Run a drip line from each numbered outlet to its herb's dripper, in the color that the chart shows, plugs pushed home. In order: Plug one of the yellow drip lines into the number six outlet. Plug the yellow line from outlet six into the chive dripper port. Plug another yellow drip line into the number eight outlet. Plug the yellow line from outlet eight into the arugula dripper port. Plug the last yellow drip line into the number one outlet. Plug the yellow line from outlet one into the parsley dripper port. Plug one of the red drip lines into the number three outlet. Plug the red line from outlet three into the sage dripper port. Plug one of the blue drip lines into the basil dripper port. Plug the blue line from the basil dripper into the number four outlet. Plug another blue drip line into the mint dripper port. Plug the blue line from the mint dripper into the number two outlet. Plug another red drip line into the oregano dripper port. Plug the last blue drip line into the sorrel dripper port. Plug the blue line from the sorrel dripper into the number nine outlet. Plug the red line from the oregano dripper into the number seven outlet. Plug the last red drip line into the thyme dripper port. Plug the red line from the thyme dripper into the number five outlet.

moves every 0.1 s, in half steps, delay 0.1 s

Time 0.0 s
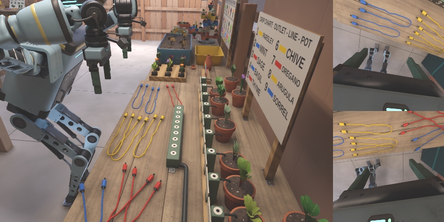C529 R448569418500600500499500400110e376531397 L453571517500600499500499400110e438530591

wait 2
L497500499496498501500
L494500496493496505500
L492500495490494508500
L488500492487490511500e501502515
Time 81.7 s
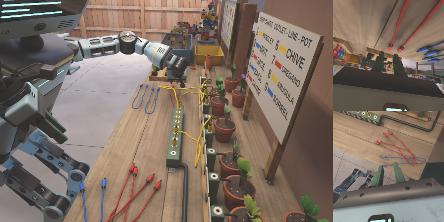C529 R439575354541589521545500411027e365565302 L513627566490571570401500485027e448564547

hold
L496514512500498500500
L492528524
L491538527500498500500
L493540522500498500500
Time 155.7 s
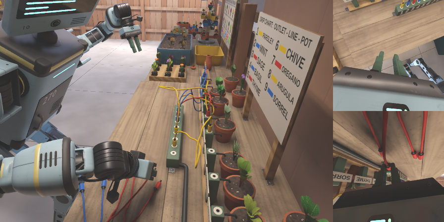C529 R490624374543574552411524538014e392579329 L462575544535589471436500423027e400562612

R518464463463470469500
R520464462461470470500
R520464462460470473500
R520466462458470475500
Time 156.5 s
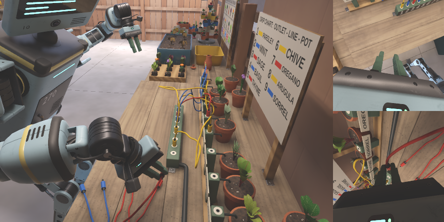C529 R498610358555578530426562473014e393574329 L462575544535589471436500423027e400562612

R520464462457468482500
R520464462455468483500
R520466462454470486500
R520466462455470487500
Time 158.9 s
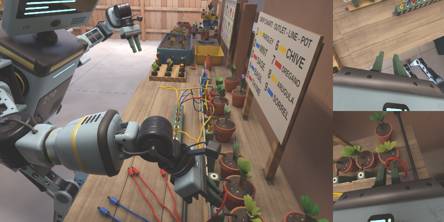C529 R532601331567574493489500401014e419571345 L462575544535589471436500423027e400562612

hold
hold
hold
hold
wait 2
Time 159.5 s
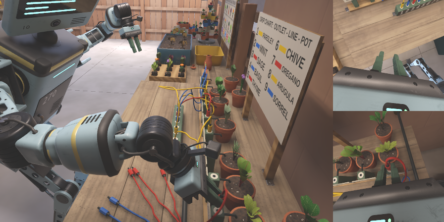C529 R532601331567574493489500401014e419571345 L462575544535589471436500423027e400562612

hold
R500506500499500496500
R500510500500500494500
R500516500500500494500
R500516500
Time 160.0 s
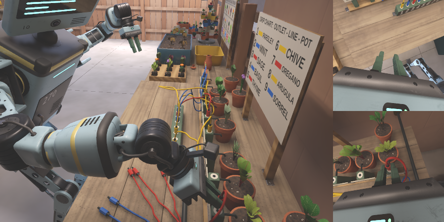C529 R532603331569572492489500401014e418572344 L462575544535589471436500423027e400562612

R498516501499500498500
R500510500
hold
R498506501
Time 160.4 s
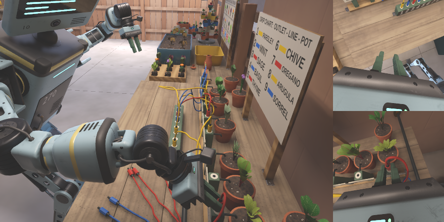C529 R532605331571570492489500401014e417573343 L462575544535589471436500423027e400562612

hold
hold
R500510500
R500516500e501498502
R500526500
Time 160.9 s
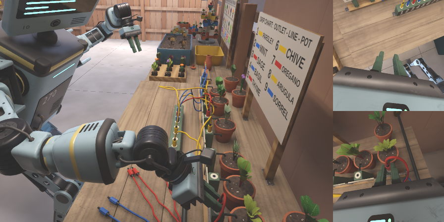C529 R532605331571570492489500401014e417574343 L461575544535589471436500423027e400562612

R503530501
R503534501
R503536501
R502530499
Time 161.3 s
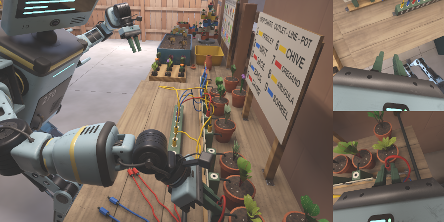C529 R532608331572569492489500401014e416574343 L461575544535589471436500423027e400562612

R502528499
R502522499
R500512500
R500504500
R498496501
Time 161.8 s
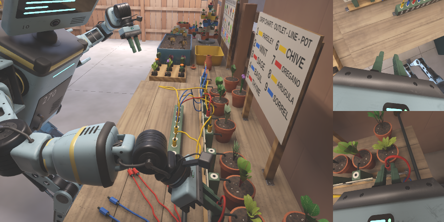C529 R532608331572569492489500401014e416574343 L461575544535589471436500423027e400562612

hold
hold
hold
R498496501500500500510
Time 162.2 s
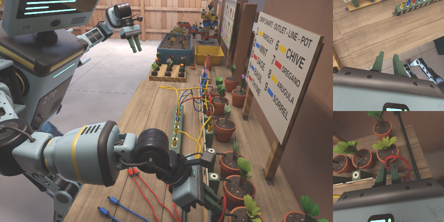C529 R532607331570570492489500401014e417574343 L462575544535589471436500423027e400562612

hold
hold
hold
R496496501
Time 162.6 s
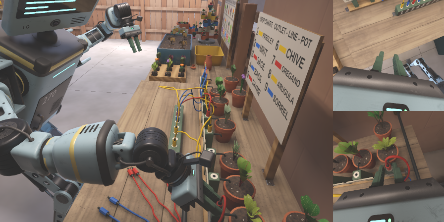C529 R531607331571570492489500401024e416573343 L461575544535589471436500423027e400562612

R490490502
R477478502
R463462504
R448450505
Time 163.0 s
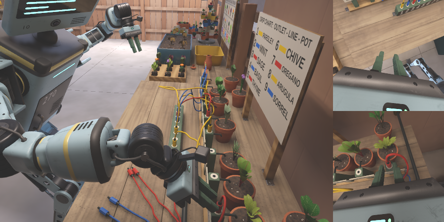C529 R528603332571570492489500401024e414573341 L462575544535589471436500423027e400562612

R436442507503500503500
R429450510506500510500e448474471
R428468514511502517500e464474479
R434496517517504528500
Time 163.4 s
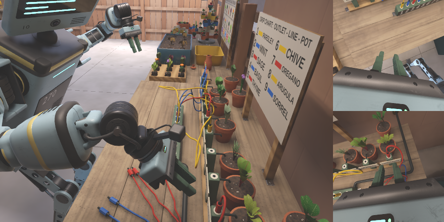C529 R515593333568573493489502401024e403568334 L462575544535589471436500423027e400562612

R440522521523506538500
R445540523527506548500
R448546526526506552500
R446550527526508552500
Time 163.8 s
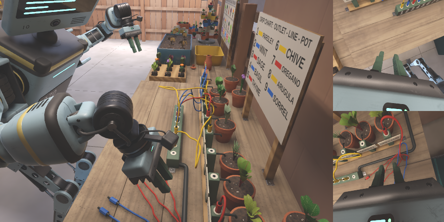C529 R500597338542590506481515403024e402566333 L462575544535589471436500423027e400562612

R446550527524510553500
R445550525521510554500
R446550527519508555500e538502526
R445548525516508554503e538506526
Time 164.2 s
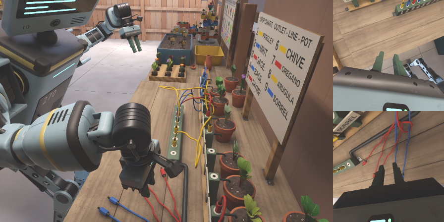C529 R488608344505598520467521408024e409567337 L462575544535589471436500423027e400562612

R447544524514510554500
R451544523511508551500
R460538519508506544500
R465532515506504538500
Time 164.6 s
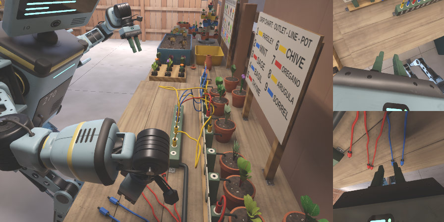C529 R477618349469590531454514412027e417570344 L462575544535589471436500423027e400563612

R469528514507504534500e529500530
R475524512504504528500e523484527
R480520510502502523500e523484527
R480520510502502523500e525490531
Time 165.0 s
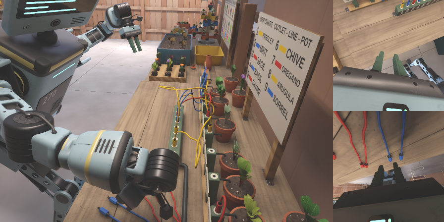C529 R471624352450579536449506414027e424571350 L462575544535589471436500423027e400562612

R484516508501502519500e527492530
R489512504501502515500e525496531
R494506500e515498518
R497502499499500503500
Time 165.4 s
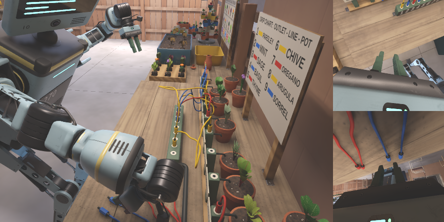C529 R468627353440571538447501415027e429570357 L462575544535589471436500423027e400562612

hold
hold
R488512507
R475526512e471492462
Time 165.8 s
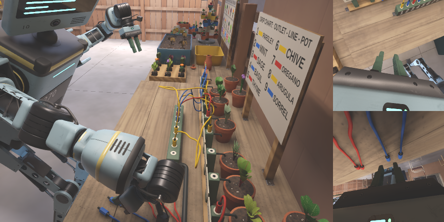C529 R467628354440571537447500415027e430570357 L462575544535589471436500423027e400562612

R473534513e469504463
R478536510500502500500e477516473
R490530506
R496522501
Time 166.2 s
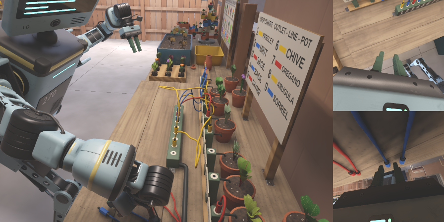C529 R462635356440571538446500416027e424570350 L462575544535589471436500423027e400562612

R500510500
R500504500
hold
R500504500500500500473
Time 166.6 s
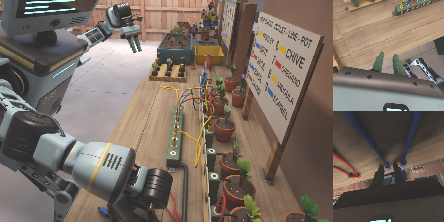C529 R462637356440571538446500416027e424572350 L461575544535589471436500423027e400562612

hold
hold
hold
hold
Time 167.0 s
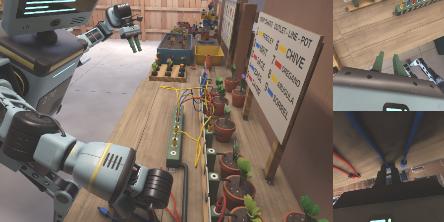C529 R462637356440570538446500416014e424572350 L461575544535589471436500423027e400562612

hold
R500494500
R500482500499500498500
R509464501498498490500
R520452501498498479500
R531444503496496467500
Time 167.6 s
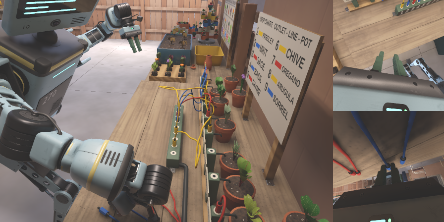C529 R463633356442573537447501415014e423569349 L462575544535589471436500423027e400562612

R543442505494494455500
R552444506493492447500e457448471
R553444505491492443500e455452472
R553444505487492445500e452458475
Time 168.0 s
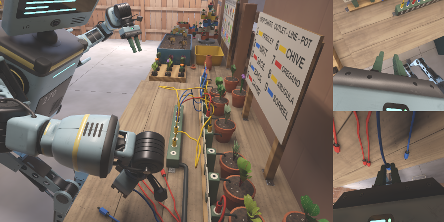C529 R471621358467589532453514413014e414558343 L462575544535589471436500423027e400562612

R555442505486490446500
R555442505483490444500
R554442507481490445500
R554442507480490448500e470496484
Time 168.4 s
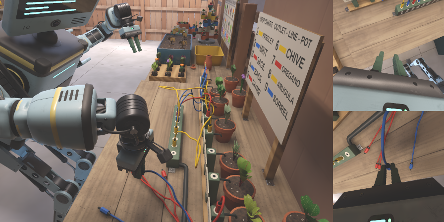C529 R482610359500598522465520408014e405550338 L462575544535589471436500423027e400562612

R556442506478490448500
R555442505476490447500
R556442506473492451500e486504492
R560452505474494454500
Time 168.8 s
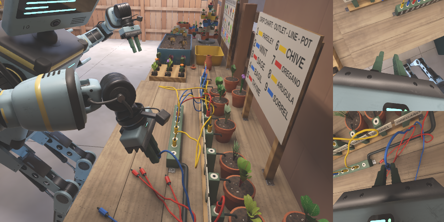C529 R496595360542590505482514403014e399549335 L462575544535589471436500423027e400562612

R567468502479494461500
R579490500484494474500
R590516494490498485500
R593536492e564512540
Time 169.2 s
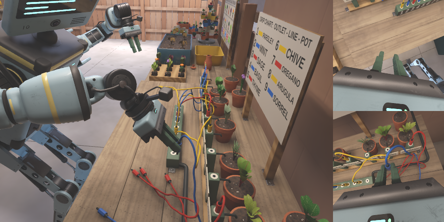C529 R511588361566575494489502401014e403550337 L461575544535589471436500423027e400562612

R589546492499500496500e569514546
R574548491
R553544493
R533530496
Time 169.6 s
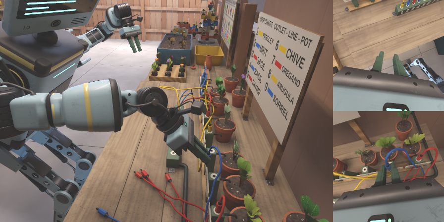C529 R530597359569572493489500401014e417554346 L462575544535589471436500423027e400563612

R516518498
R506508498
R502504499
R502502499
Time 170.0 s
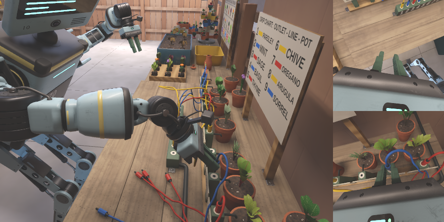C529 R534601358569572492489500401014e421557349 L462575544535589471436500423027e400563612

hold
hold
hold
hold
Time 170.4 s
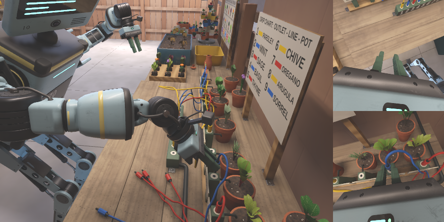C529 R535601358569572492489500401014e422557349 L462575544535589471436500423027e400563612

hold
hold
R498506501
R496514500499500496500
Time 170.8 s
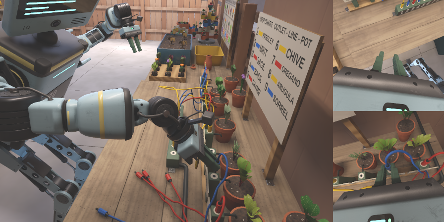C529 R535601358569572492489500401014e422557349 L462575544535589471436500423027e400563612

R496520500
R497520499500500496500
R500516500
R500512500
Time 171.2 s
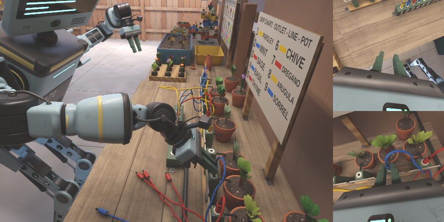C529 R534604358570571492489500401014e420558348 L462575544535589471436500423027e400563612

hold
hold
hold
R500512500
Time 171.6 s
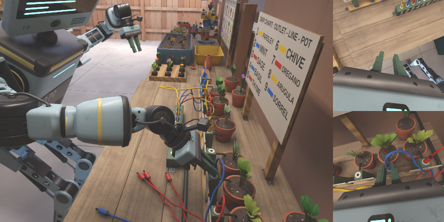C529 R534606358572569492489500401014e420559347 L461575544535589471436500423027e400563612

R500518500
R502526499
R502530499
R504534499
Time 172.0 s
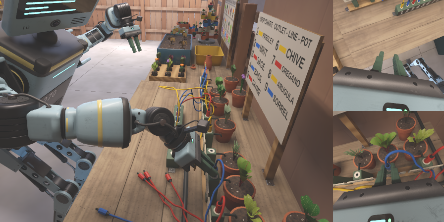C529 R534607358572569492489500401014e420560347 L461575544535589471436500423027e400562612

R504538499e511506506
hold
hold
R500522500
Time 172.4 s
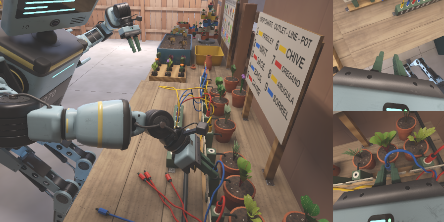C529 R534608358573568492489501401014e421560348 L461575544535589471436500423027e400562612

R500514500
R498504501
R498498501
R498496501
